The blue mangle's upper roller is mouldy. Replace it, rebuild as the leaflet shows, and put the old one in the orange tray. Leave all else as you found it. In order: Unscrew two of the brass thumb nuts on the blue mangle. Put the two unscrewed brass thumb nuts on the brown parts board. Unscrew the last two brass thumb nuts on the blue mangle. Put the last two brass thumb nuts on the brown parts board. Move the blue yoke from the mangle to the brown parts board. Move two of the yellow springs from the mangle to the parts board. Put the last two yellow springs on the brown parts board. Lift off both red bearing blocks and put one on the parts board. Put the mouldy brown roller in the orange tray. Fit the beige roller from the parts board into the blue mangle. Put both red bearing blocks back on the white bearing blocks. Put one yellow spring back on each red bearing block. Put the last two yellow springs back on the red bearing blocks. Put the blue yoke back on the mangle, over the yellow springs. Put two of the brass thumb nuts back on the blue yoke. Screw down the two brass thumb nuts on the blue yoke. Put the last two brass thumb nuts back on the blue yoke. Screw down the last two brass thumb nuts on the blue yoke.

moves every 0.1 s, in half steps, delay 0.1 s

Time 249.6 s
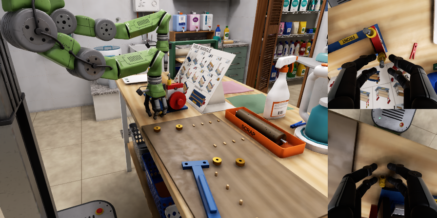C524 R492607478500600500438500579020t519482646i518518646m482519646r482481646e440536421 L499572556498600501497499600027t518521646i518478646m482479646r482521647e433518518

Rt500504500i500495500m500496500r500504500
Rt500504500i500495500m500496500r500504500
Rt500504500i500495500m500496500r500504500
Rt500504500i500495500m500501500r500499500
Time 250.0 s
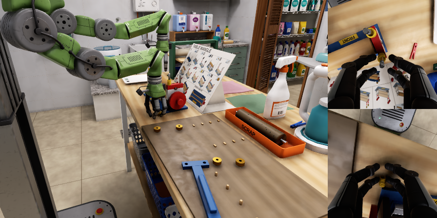C524 R492607478500600500438500579009t519488646i518513647m482516646r482484647e440536421 L499572556498600501497499600027t518521646i518478646m482479646r482521647e433518518

Rt500504500i500495500m500501500r500499500
Rt500504500i500495500
Rt500504500i500496500
Rt500503499i500495498m500494498r500506498
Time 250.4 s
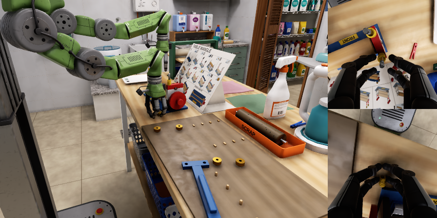C524 R492607478500600500438500579000t519492646i518507647m482516647r482484647e440536421 L499572556498600501497499600027t518521646i518478646m482479646r482521647e433518518

Rt500502500i500497500m500498500r500503500
Rt500503500r500502500
Rt500504498i500494497m500496498r500505498
Rm500495498r500505498
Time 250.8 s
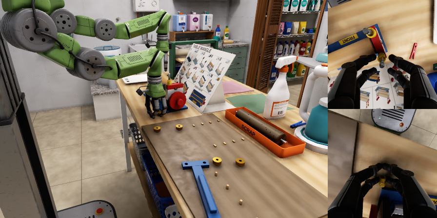C524 R492607478500600500438500578000t519493647i518506647m482516647r482485647e440536421 L499572556498600501497499600027t518521646i518478646m482479646r482521647e433518518

Rt500505498i500492497m500494498r500506498
hold
hold
Rt500505498i500493497
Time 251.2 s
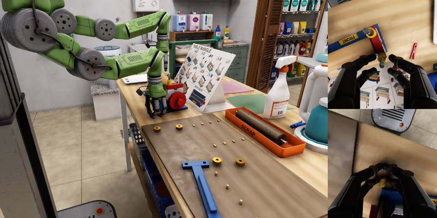C524 R492607478500600500438500579000t519494647i518506647m482515646r482486646e440536421 L499572556498600501497499600027t518521646i518478646m482479646r482521647e433518518

hold
R499500496i500494497
Rt500504498
hold
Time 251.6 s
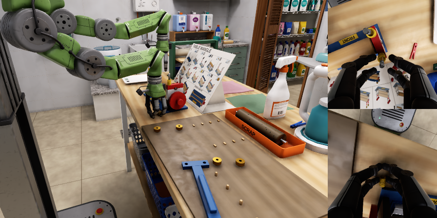C524 R492607478500600500438500579000t519494647i518506647m482515646r482486647e440536421 L499572556498600501497499600027t518521646i518478646m482479646r482521647e433518518

hold
R497478499i500494497
R499458496500498500500t500503498
R508454487495490498500i500495497
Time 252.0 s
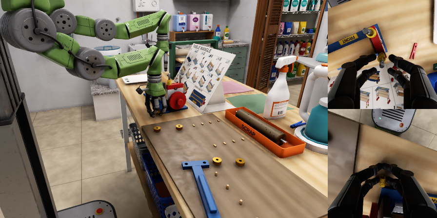C524 R492604478500600500438500578000t519494647i518506647m482515646r482486647e440536421 L499572556498600501497499600027t518521646i518478646m482479646r482521647e433518518

R518466473485480495500
R528478460478470491500i500495498
R533488450473462488500
R536492445470460487500i500495498
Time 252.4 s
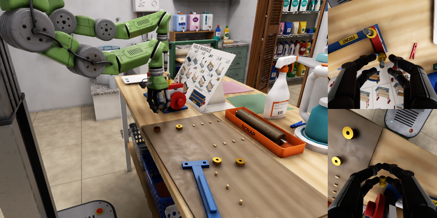C524 R496598471506599489426512566000t519494646i518506647m482515646r482486647e441534421 L499572556498600501497499600027t518521646i518478646m482479646r482521647e433518518

R538492444470460487500
R537494442470460487500
R534494441470458487500t500503498
R534494441469458485500
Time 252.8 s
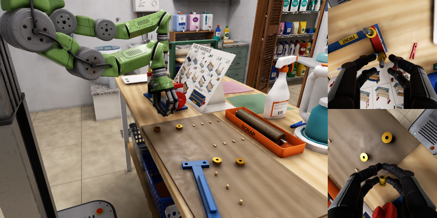C524 R505596459521594472412530536000t519494646i518506647m482515646r482486647e440535420 L499572556498600501497499600027t518521646i518478646m482479646r482521647e433518518

R535494443469458485500m500494498e482526479 Le503496501
R530496441468460488500t500503499i500496498
R527496438467462490500
R524494436463464492500
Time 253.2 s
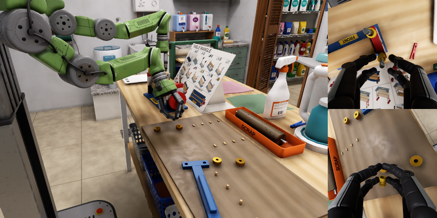C524 R513595446539583460409542500000t519493646i518506646m482515646r482486647e436540416 L499572556498600501497499600027t518521646i518478646m482479646r482521647e433517518

R522496435459466493500t500502498
R517500435458468496500
R517502435457472498500
R517504433453474500500t500503499
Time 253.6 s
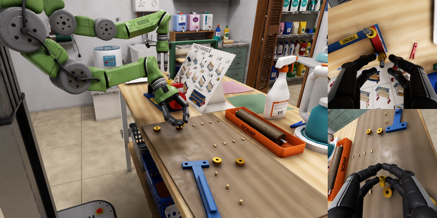C524 R519594432552569449415540466000t519493646i518506646m482515646r482486647e432543411 L499572556498600501497499600027t518521646i518478646m482479646r482521647e433517518

R517506433452476502500
R517506433452476502500
R517506435454476501500
R515508435454478501500
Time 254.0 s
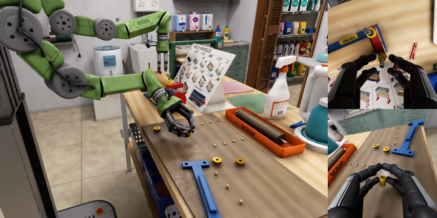C524 R523594418561550438423521440000t519493646i518506646m482515646r482486647e429545407 L499572556498600501497499600027t518521646i518478646m482479646r482521647e433517518

R513508440458480502500
R511506454466484501500
R506504468477488500500t500502499
R503502484
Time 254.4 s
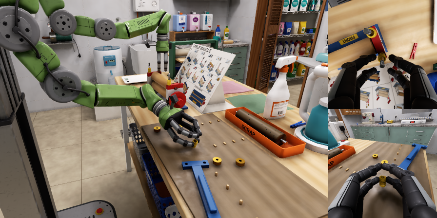C524 R527595407569533435431502428000t519493646i518506646m482515646r482486647e426547404 L499572556498600501497498600027t518521646i518478646m482479646r482521647e433517518

hold
hold
R497500499
hold
R497504499
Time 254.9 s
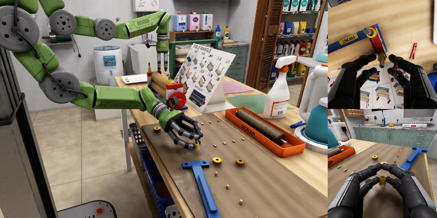C524 R527596405570531436432500426000t519493646i518506646m482515646r482486647e426547403 L499572556498600501497498600027t518521646i518478646m482479646r482521647e433517518

R497510499
R499514498
R499512498
hold
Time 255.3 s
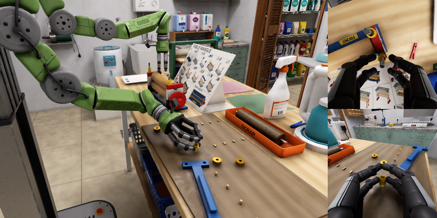C524 R527598405570531436432500426000t519493646i518506646m482515646r482486647e426547404 L499572556498600501497498600027t518521646i518478646m482479646r482521647e433517518

R497502499i500497499
Rt500497500i500502500m500497499r500502499
Rt500488501i500512501m500503500r500497500
Rt500483500i500519501m500507500r500493500
Rt500486500m500507500r500493500
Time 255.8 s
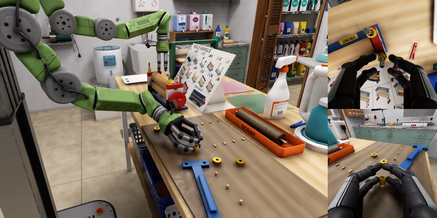C524 R527599405570531436432500426003t519489646i518508646m482515646r482485647e426547404 L499572556498600501497498600027t518521646i518478646m482479646r482521647e433517518

Rt500493500i500510500
Ri500503500
Rt500501500
Rt500501500i500499500
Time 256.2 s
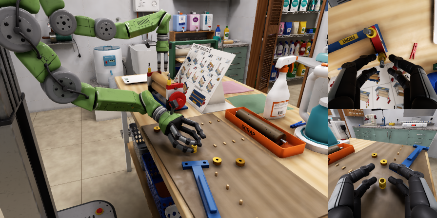C524 R527599405570531436432500426031t519476646i518524647m482522647r482478647e426547404 L499572556498600501497498600027t518521646i518478646m482479646r482521647e433517518

hold
Rt500501500
R498496501
R498488501t500501500i500499499
R497478499
R497470499i500499500
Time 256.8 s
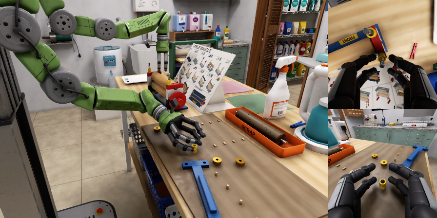C524 R527597405570531436432500426029t519478646i518522647m482522647r482478647e426547404 L499572556498600501497498600027t518521646i518478646m482479646r482521647e433517518

R499466498502502499500
R500470500520514495500
R503474501543528489500
R506482500562542484500
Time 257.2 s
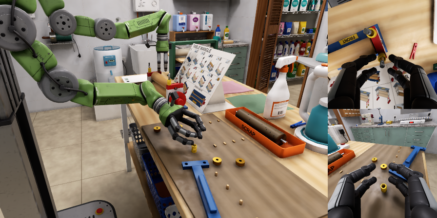C524 R527591405566536435428509432028t519478646i518522647m482522647r482478647e425546403 L499572556498600501497498600027t518521646i518478646m482479646r482521647e433517518

R508490499574550482500
R506494500579556483500
R504496499579562483500
R506498498574568487500
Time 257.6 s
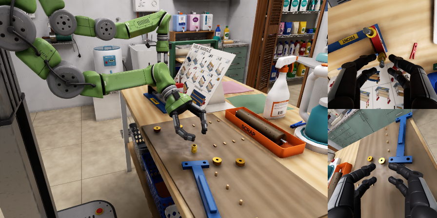C524 R528590406548564441414546479028t519478646i518522647m482522647r482478647e430544405 L499572556498600501497499600027t518521646i518478646m482479646r482521647e433517518

R506500498567572491500
R508498499562576495500
R508500499559580498500
R508500497555584500500
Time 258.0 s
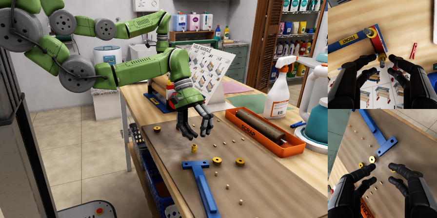C524 R529591406525587458425545548028t519478646i518522647m482522647r482478647e439540407 L499572556498600501497498600027t518521646i518478646m482479646r482521647e433517518

R505500496554586502500
R503500497551582505500
R503500497544576506500
R503500497534560505500
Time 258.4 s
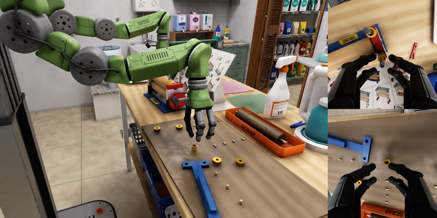C524 R530592407505599486471515594028t519478646i518522647m482522647r482478647e449534405 L499572556498600501497498600027t518521646i518478646m482479646r482521647e433517518

R501500497523540505500
R500500500512520504500
R498498501504506501500
hold
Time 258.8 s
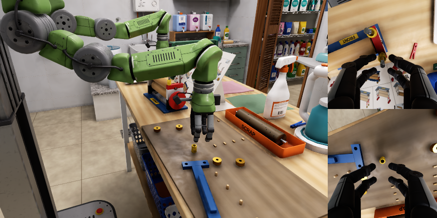C524 R531592407500600499496501600028t519478646i518522647m482522647r482478647e453531403 L499572556498600502497498600027t518521646i518478646m482479646r482521647e433517518

hold
R497498499500500500500
hold
R497514499
R498540501
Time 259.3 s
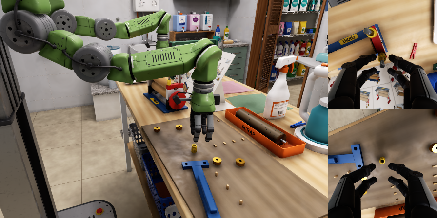C524 R531592407500600499496501600028t519478646i518522647m482522647r482478647e453531403 L499572556498600502497498600027t518521646i518478646m482479646r482521647e433517518

R498554501
R498552501
R497534499
R497514499
